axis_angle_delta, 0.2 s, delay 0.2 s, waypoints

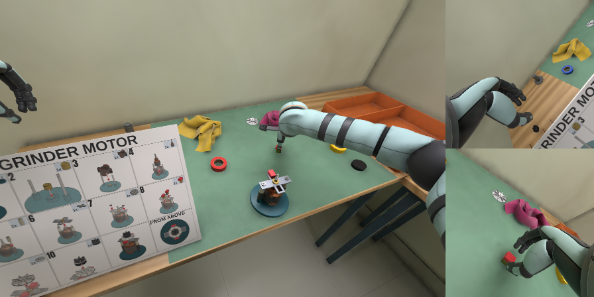R 670 -281 44, 0 0 -100, 89 -45 0, 27, tips 13 20 104, 21 59 105, 5 59 105. L 484 307 327, 0 0 -100, -99 -12 0, 23, tips 13 -22 104, 20 -57 105, 5 -57 106. Base. Camera 176 -8 506, 72 -8 -69, -10 -99 2

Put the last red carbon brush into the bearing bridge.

right position: 0.0 0.1 -1.5; rotation: -0.03 0.12 0.99 0.5; gripper: 2.7; thumb: 0.0 0.0 0.0; index: 0.0 0.0 0.0; middle: 0.0 0.0 0.0
left position: 0.0 0.0 0.0; gripper: 2.3; index: 0.0 0.0 0.0; middle: 0.0 0.0 0.0
base: 0.0 0.0 0.0
